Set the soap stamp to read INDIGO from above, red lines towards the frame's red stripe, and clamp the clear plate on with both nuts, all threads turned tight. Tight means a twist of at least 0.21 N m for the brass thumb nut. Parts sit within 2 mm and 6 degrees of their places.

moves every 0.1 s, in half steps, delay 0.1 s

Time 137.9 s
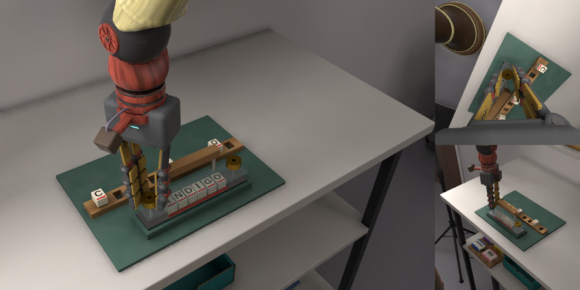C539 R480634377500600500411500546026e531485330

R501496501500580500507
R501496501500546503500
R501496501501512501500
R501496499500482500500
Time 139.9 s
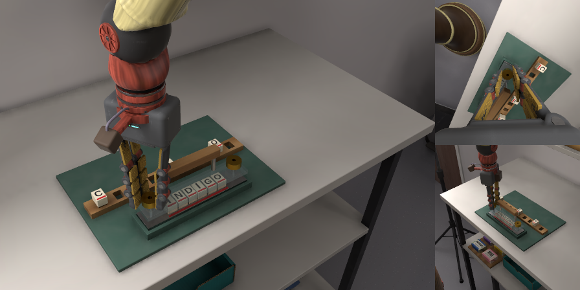C539 R480634377500600500411500546025e531485330

R501496499501582501507
R503496500501546501500
R503496500500510500500
R501496499500482500500
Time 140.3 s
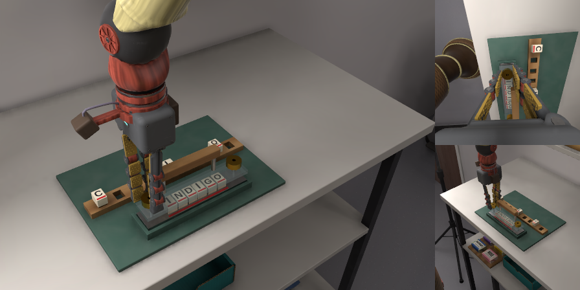C539 R480634377500600500444500583028e531485330

R501498499500440500500
R503498500500406500500
R503496500500388500500
R503496500500386500500
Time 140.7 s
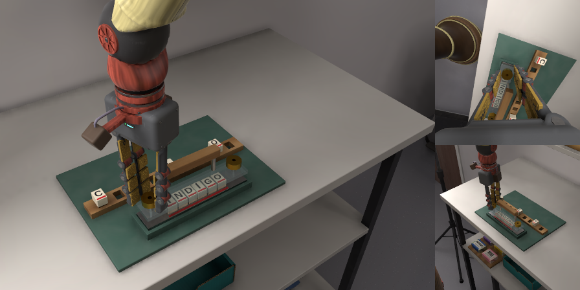C539 R480634378500600500412500548033e531485330

R503496497500384500500
R501498499500390500491
R501498499500420500500
R503496500500454500500
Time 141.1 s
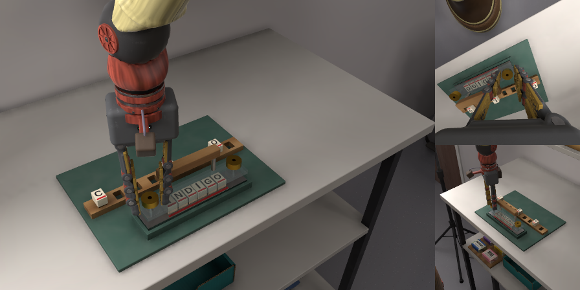C539 R480634377500600500405500470033e531485330

R503496500500480500500
hold
R501496499500500500496
hold
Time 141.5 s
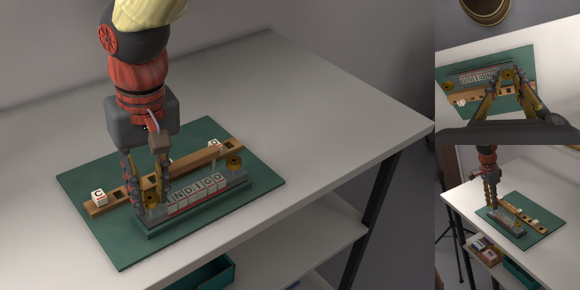C539 R480634377500600500409500458026e531485330

hold
hold
R501496499501510501500
R503496500501524501500
R503496500499560501500
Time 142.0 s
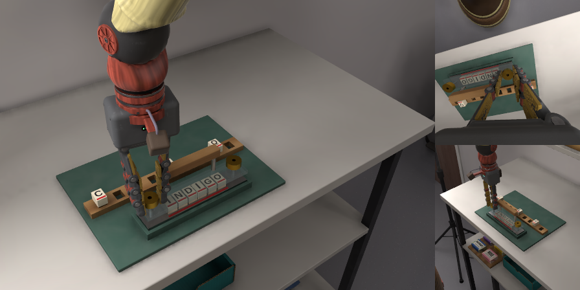C539 R480634377500600500408501462025e531485330

R503496500499594501500
R503496500500612500500
R501496499501614501500
R501496499501614501500
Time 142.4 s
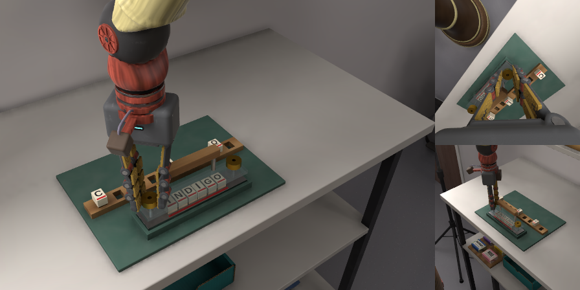C539 R480634377501600500404501527025e531485330

R503496500501610501510
R501496501500582503507
R501496501500546503500
R501496501500510500500
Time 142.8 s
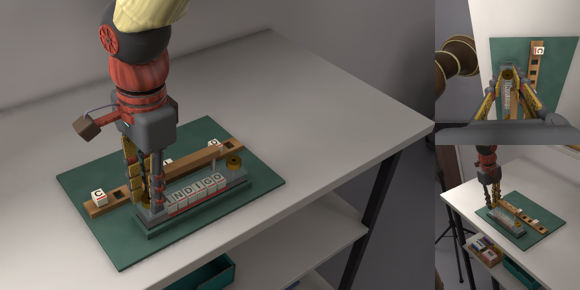C539 R480634377500600500442500581025e531485330

R501496501500482500500
R503496497500440500500
R503496497501406501500
R503496497501388501500
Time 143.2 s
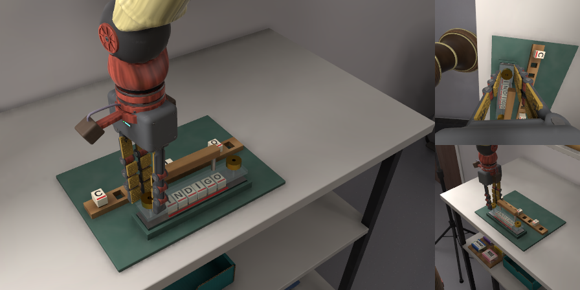C539 R480634378500600500423500564032e531485330

R503496500500386500500
R503496500501384499500
R503498500501390499491
R503498497500420500500
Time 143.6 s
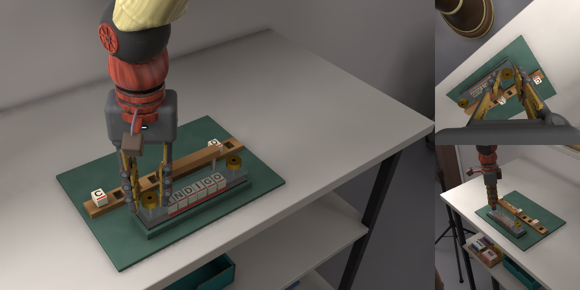C539 R480634378500600500401500487032e531485330

R501496499500456500500
R503496500500490500500
R503496500500518500500
R503498500499558501500
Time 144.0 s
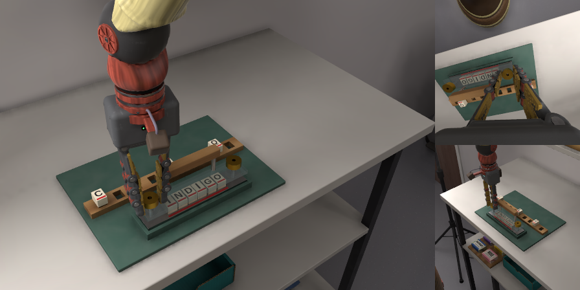C539 R480634377500600500408500462026e531485330

R503498500499594501500
R501498499500612500496
R501498499500616500500
R501498499501616501500
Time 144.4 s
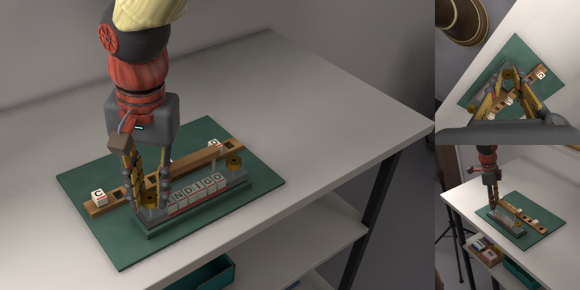C539 R480634377501600500404501527026e531485330

R503496500501610501510
R501496501501580501506
R501496501500544503500
R501496501500510503500
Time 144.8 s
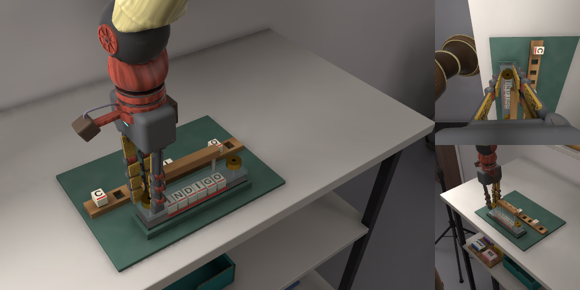C539 R480634377501600500442500581026e531485330

R501496501501482501500
R500498500500440500500
R503498497500406500500
R503496497500388500500
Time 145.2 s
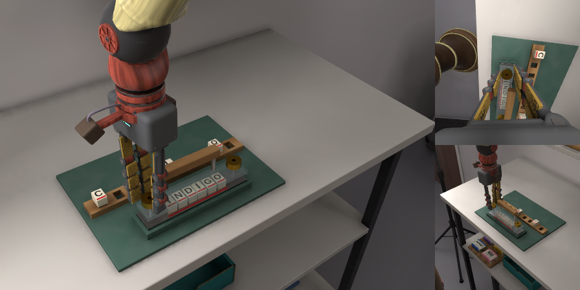C539 R480634378500600500423500564032e531485330

R504496499501386501500
R503496500501386501500
R503496500501390499491
R501496499501418499500
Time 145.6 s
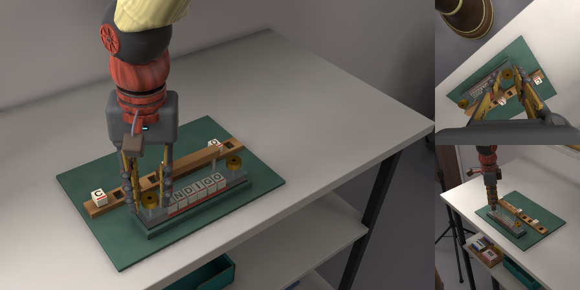C539 R480634377500600500401500488032e532485330

R501498499500454500500
R503498500500490500500
R503496500500518500500
R503496500500560500500
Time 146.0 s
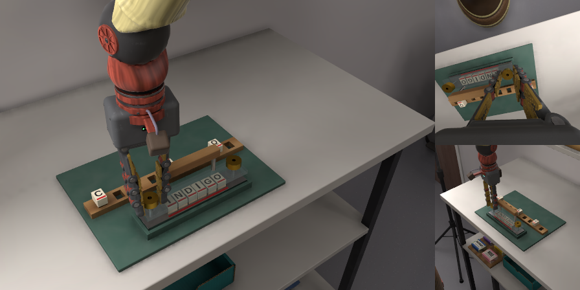C539 R480634377500600500408500462027e531485330

R503496500499594501500
R503496500499612501495
R503496500500616500500
R503496500501616501500
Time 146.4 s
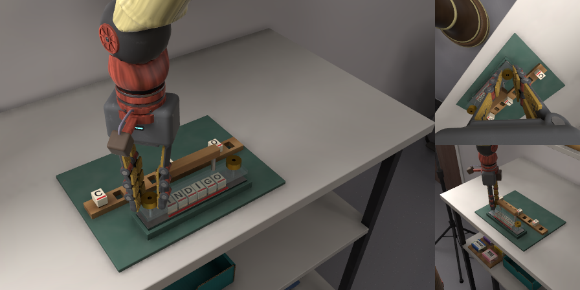C539 R480634377500600499404500527026e531485330

R503496500501608501510
R503496500500580500506
R503496500500546500500
R503496500501510501500
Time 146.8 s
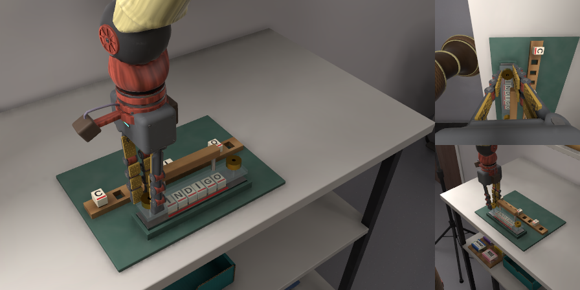C539 R480634377500600500442501581026e531485330

R503494500501482501500
R503496497500440500500
R501496499500406500500
R501498499500388500500
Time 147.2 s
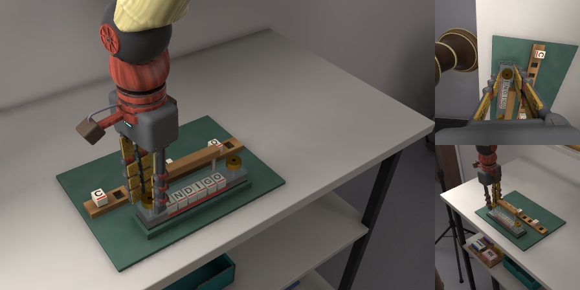C539 R480634377500600500423500564032e531485330

R503496500500386500500
R503496500500386500500
R503496500500390500491
R501498499500418500500
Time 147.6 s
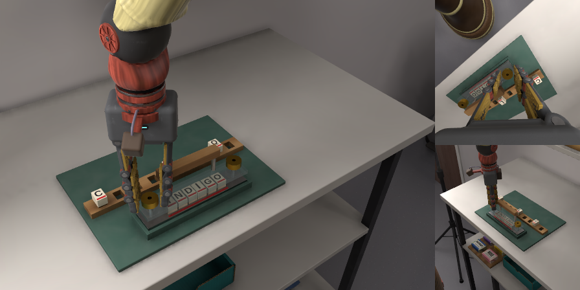C539 R480634378500600500401500487032e531485330

R501498499500454500500
R503496497500490500500
R504496499500518500500
R504496499500560500500
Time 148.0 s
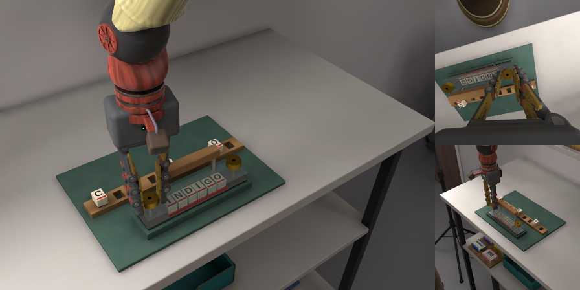C539 R480634377500600500408500462026e531485330

R503496500500594500500
R503496500500612500497
R503496500500614500497
R503496500500616500500
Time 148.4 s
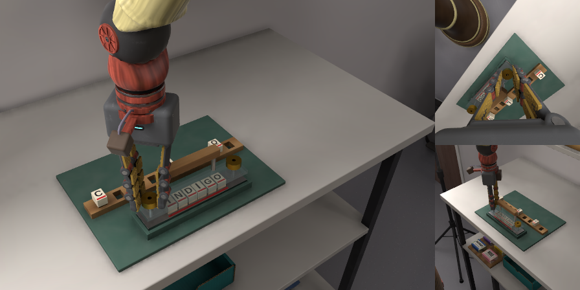C539 R480634377500600500404500527025e531485330

R503496500500610500507
R503496500501580501500
R501496499501546501500
R501496499500512500500
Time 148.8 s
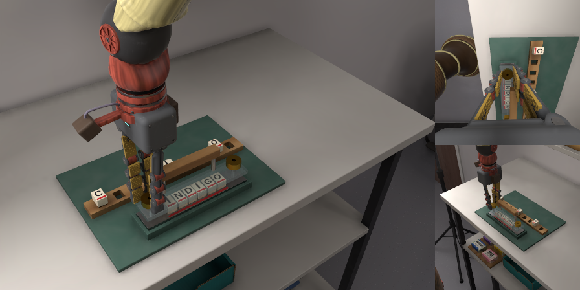C539 R480634377500600500441500581025e531485330

R501496499500482500500
R503496500500440500500
R504498499500406500500
R503498500500388500500
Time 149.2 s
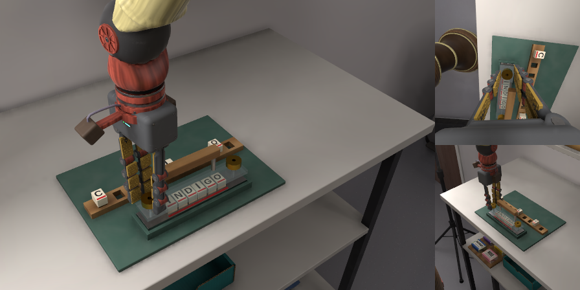C539 R480634377500600500423500564033e531485330

R501498499500384500500
R501496499500384500500
R501496499500392500491
R503496500501420501500
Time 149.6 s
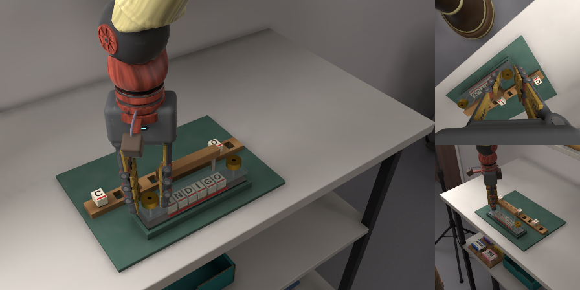C539 R480634377500600500401500487033e531485330

R503496500501452501500
R504496499500480500500
hold
R501498499500500500500
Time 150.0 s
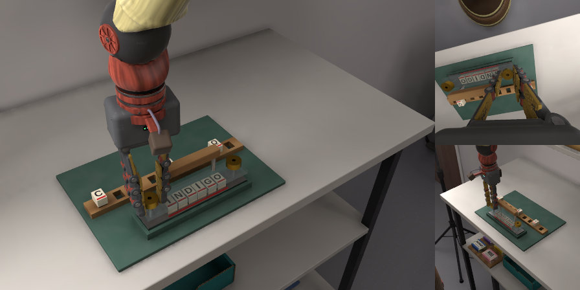C539 R480634377500600500410500457026e531485330

R501498499500500500496
hold
hold
R503498500500510500500
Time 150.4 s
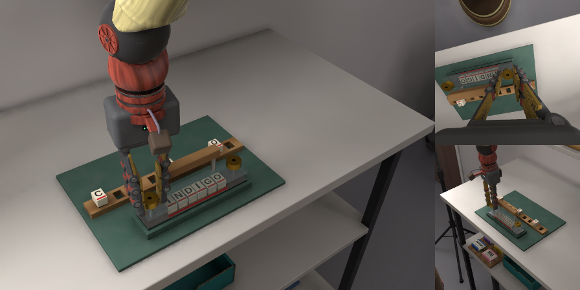C539 R480634377500600500410500457025e531485330

R503498500500526500500
R503498500500560500500
R503498500500594500500
R503498500501612501500
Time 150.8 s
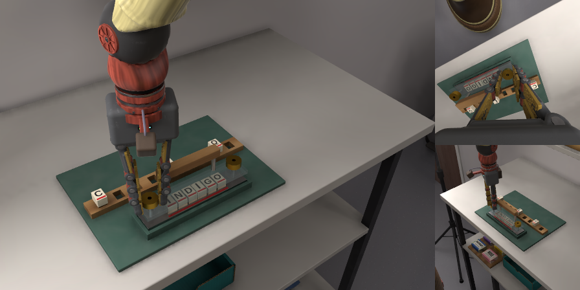C539 R480634377500600500401500486025e531485330

R503498500501614501500
R503498500500614500500
R503498500499610501510
R503498500501582501507
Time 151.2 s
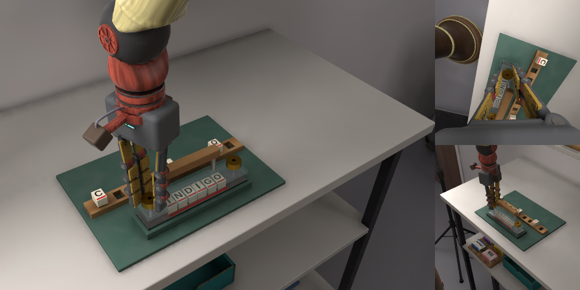C539 R480634377501600500423501563025e531485330

R501498501501546501500
R500496500500510500500
R501496499500482500500
R503496497501440501500
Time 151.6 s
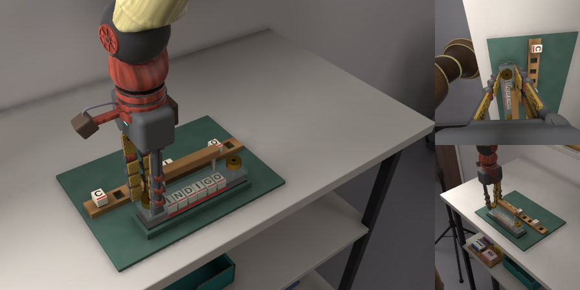C539 R480634378500600500442500582033e531485330

R504496499500406500500
R504496499500388500500
R503496500500384500500
R501498499500384500500
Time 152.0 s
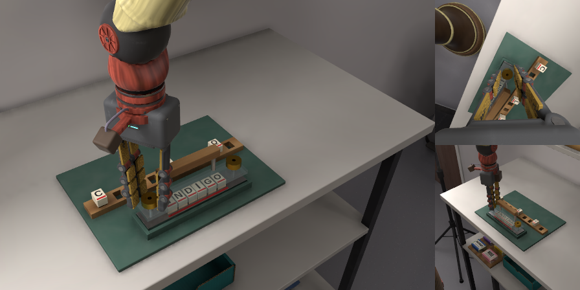C539 R480634377500600500404500528033e531485330

R501496499500392500491
R501496499500420500500
R503496500501454501500
R503498500501490501500
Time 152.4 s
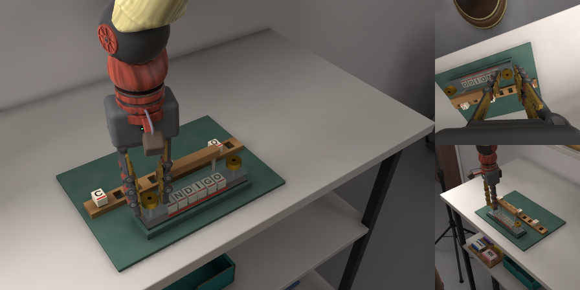C539 R480634377500600500407500462032e531485330

R504498499500518500500
R503496500500558500500
R503496500500594500495
R503496500500612500500
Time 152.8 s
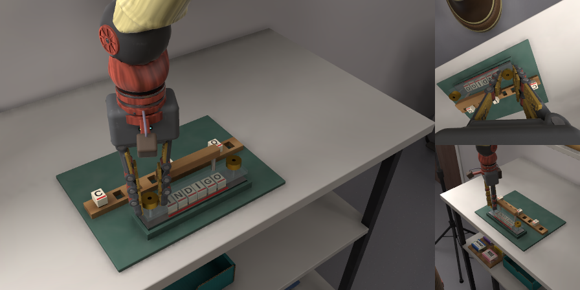C539 R480634377500600500401500486026e531485330

R503496500500616500500
R503496500499616501500
R503496500501610501510
R501496501501580501507
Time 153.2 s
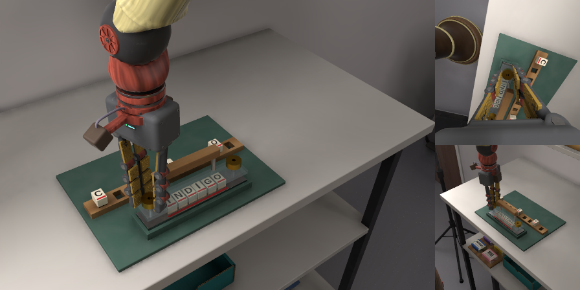C539 R480634377500600499423501564026e531485330

R501496501501544501500
R501496501500510500500
R503496500500482500500
R503496497500442500500
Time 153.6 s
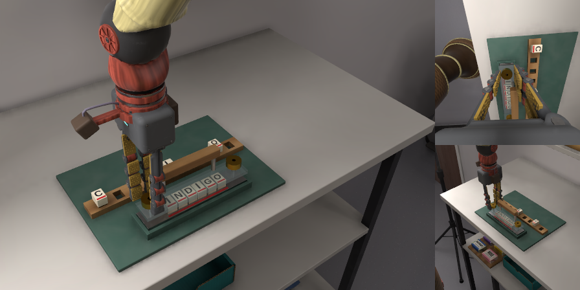C539 R480634378500600500442500581033e531485330

R503496497500406500500
R501496499500388500500
R501498499500386500500
R503498500500386500500
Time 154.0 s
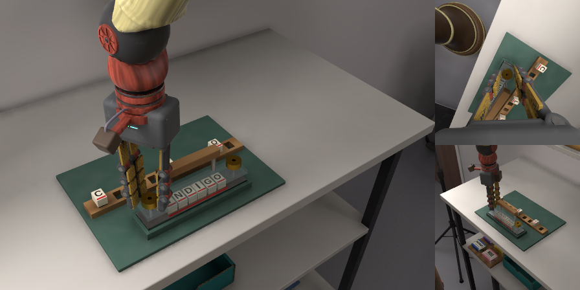C539 R480634377500600500404500528033e531485330

R504496499500390500490
R504496499500418500500
R501496499500454500500
R501498499500490500500
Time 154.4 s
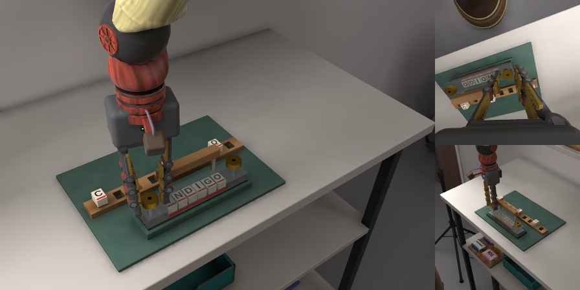C539 R480634377500600500407500462033e531485330

R503498500500518500500
R503496500501560501500
R503496500501594501500
R504496499499612501500
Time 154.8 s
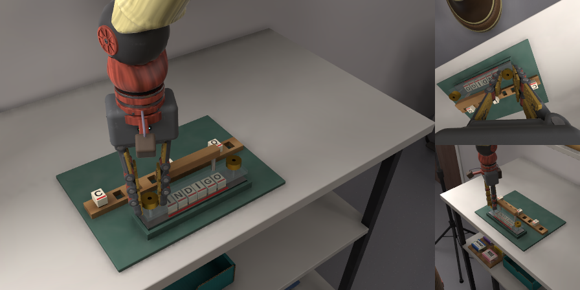C539 R480634377500600500401500487026e531485330

R503496500499614501497
R503496500500616500500
R503496500500610500507
R501496499501580501500
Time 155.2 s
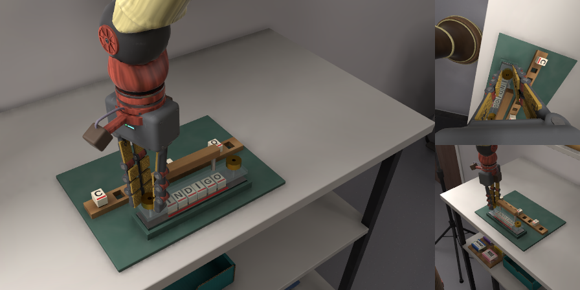C539 R480634377501600500423501564025e531486330

R501496499501546501500
R501496499501510501500
R503496500500482500500
R503496500500440500500
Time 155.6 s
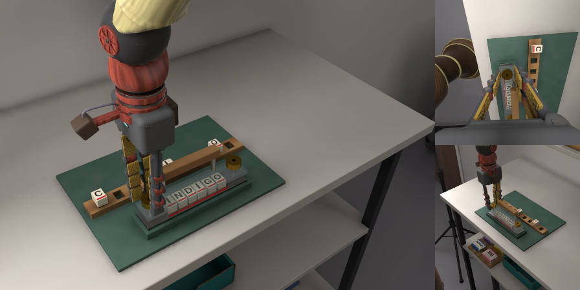C539 R480634377500600500442500581033e531485330

R503496500500406500500
R504496499500388500500
R501498499500386500500
R501498499500386500500
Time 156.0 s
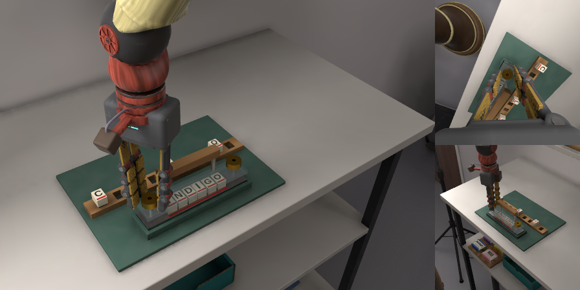C539 R480634377500600500404500528033e531485330

R501498499500390500491
R503496500500418500500
R503496500500454500500
R503496500500490500500
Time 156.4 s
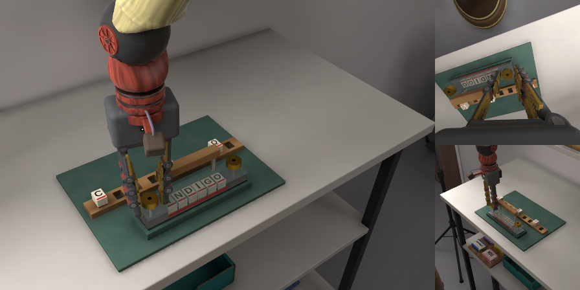C539 R480634377500600500407500462033e531485330

R504496499500518500500
R504496499500560500500
R503496497500594500496
R501496499500612500500
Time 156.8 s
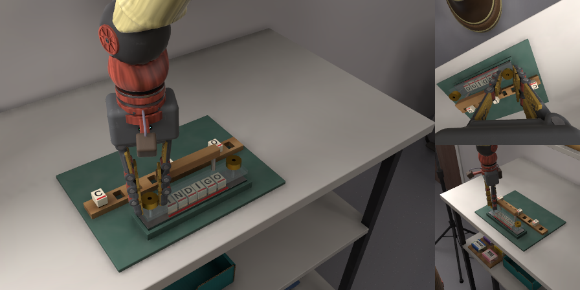C539 R480634378500600500401500487026e531485330

R501496499500616500500
R501496499501616501500
R501496499500608503510
R501496499500580503507
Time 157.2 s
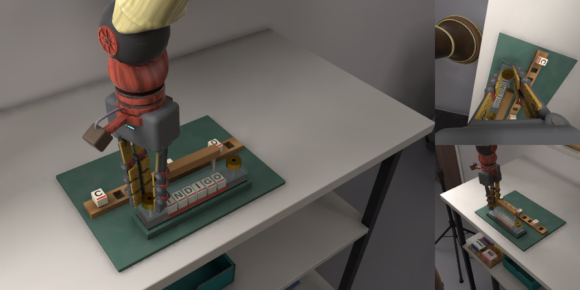C539 R480634377501600500423500564026e531485330

R500496500500546500500
R500496500500512500500
R501496501501482501500
R503496500501440501500
